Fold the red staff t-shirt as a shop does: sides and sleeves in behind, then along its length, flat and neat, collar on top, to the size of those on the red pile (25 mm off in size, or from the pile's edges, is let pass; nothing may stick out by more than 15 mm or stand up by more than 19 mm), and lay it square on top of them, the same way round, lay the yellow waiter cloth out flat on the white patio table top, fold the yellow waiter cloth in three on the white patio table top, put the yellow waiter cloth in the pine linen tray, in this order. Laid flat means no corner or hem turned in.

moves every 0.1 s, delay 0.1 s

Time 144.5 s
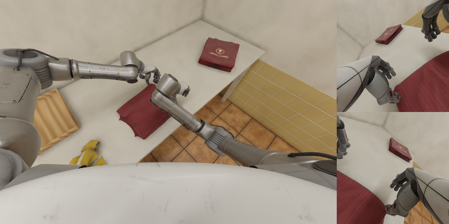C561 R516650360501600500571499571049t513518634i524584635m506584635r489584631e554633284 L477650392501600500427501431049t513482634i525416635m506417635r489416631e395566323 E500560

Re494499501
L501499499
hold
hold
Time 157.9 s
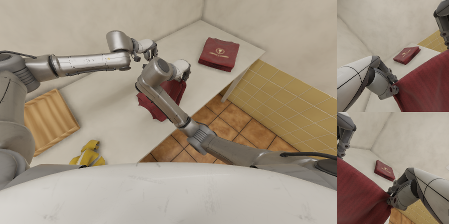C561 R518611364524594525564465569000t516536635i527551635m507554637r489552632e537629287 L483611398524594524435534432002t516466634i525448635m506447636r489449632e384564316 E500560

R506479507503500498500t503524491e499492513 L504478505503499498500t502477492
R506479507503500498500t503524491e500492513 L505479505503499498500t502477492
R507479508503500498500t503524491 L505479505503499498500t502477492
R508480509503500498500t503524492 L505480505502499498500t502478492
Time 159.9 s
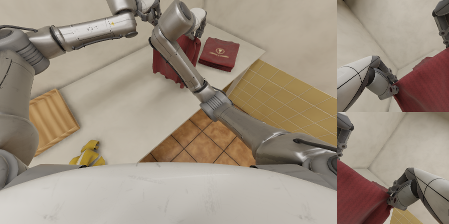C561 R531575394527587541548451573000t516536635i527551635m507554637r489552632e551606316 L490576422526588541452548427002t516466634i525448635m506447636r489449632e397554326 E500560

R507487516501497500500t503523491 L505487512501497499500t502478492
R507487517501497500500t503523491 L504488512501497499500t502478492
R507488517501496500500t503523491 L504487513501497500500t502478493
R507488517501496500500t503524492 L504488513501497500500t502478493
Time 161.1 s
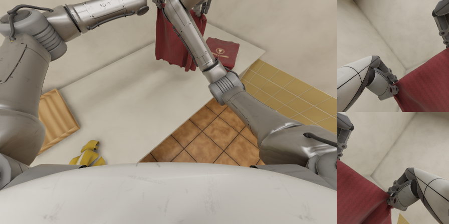C561 R537563417523586545538450577000t516536634i527551635m507554637r489552632e558592325 L493564439522587544462550422002t516466634i525448635m506447636r489449632e412547332 E500560

R503496507t503524492e510491505 L502495505t502478493
R502496506501498500500t503523492 L502495504501499500500t502478493
R502496504t503523491 L502496503501499500500t502478492
R502496502t503523491 Lt502478492
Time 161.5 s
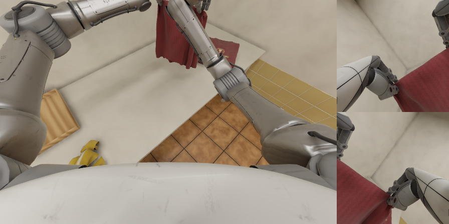C561 R538562420522586546537449578000t516536635i527551635m507554637r489552632e561589326 L494562442521587545463550422002t516466634i525448635m506447636r489449632e415546333 E500560

R501498501t503523491 L500498500500499500500t502478492
Rt503524492 Lt502478493
Rt503524492 Lt502478493
Rt503524492 Lt502478493
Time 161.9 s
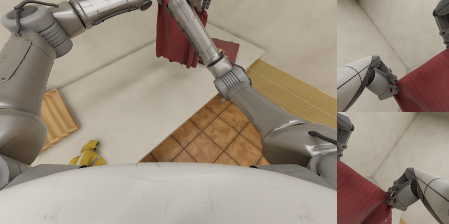C561 R539562421522586546537449578000t516536635i527551635m507554637r489552632e561588327 L494562443521587545464550421002t516466634i525448635m506447636r489449632e416546334 E500560

Rt503523491 Lt502478492
Rt503523491 Lt502478492
Rt503523491 Lt502478492
R500498498t503524492 Lt502478493
Rt503524492 Lt502478493
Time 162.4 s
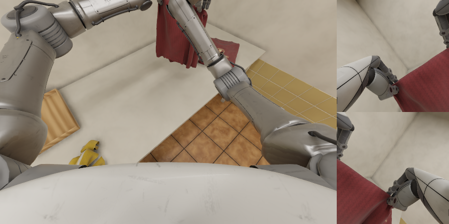C561 R538561421522586546537449578000t516536635i527551635m507554637r489552632e561588327 L494562443521587545464550421002t516466634i525448635m506447636r489449632e416546334 E500560

R500498498t503524492 L500499497t502478493
Rt503523492 Lt502478492
Rt503523491 Lt502478492
Rt503523491 Lt502478492
Rt503523491 Lt502478493
Rt503523492 Lt502478493
Rt503524492 Lt502478493
Rt503524492 Lt502478492
Rt503524492 Lt502478492
Rt503523491 Lt502478492
Rt503523491 Lt502478493
Rt503523491 Lt502478493 B502498500
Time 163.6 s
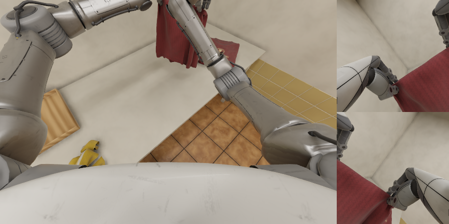C561 R538561421522586546537449578000t516536635i527551635m507554637r489552632e561588327 L494562442521587545464550421002t516466634i525448635m506447636r489449632e415546333 E500560

Rt503523492 Lt502478493 B506493499
Rt503524492 Lt502478492 B511488499
Rt503524492 Lt502478492 B516483500
Rt503524492 Lt502478492 B521477500
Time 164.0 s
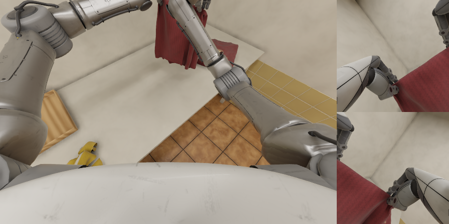C561 R539561421522586546537449578000t516536635i527551635m507554637r489552632e561588327 L494562443521587545464550421002t516466634i525448635m506447636r489449632e417546334 E500560

Rt503523491 Lt502478493 B525472500
Rt503523491 Lt502478493 B529468499
Rt503523491 L501498498t502478493 B533464499
Rt503523492 Lt502478492 B536461499
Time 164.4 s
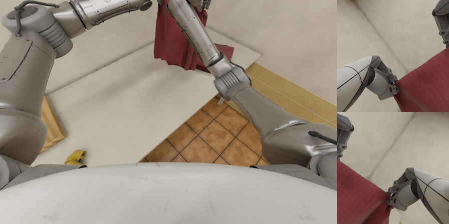C561 R539561421522586546537449578000t516536634i527551635m507554637r489552632e561588327 L494562443521587545464550421002t516466634i525448635m506447636r489449632e416546334 E500560

Rt503524492 Lt502478492 B539457499
Rt503524492 Lt502478492 B542454499
Rt503524492 Lt502478493 B544452499
Rt503523491 Lt502478493 B546449499
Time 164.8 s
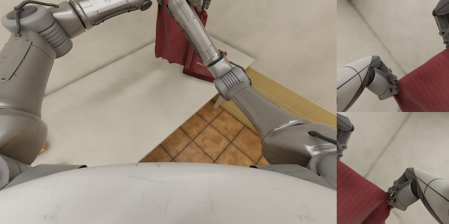C561 R538561421522586546537449578000t516536635i527551635m507554637r489552632e561588327 L494562443521587545464550421002t516466634i525448635m506447636r489449632e416546334 E500560

Rt503523491 Lt502478493 B547448499
Rt503523491 Lt502478492 B548447499
Rt503523492 Lt502478492 B549447499
Rt503524492 Lt502478492 B548447499
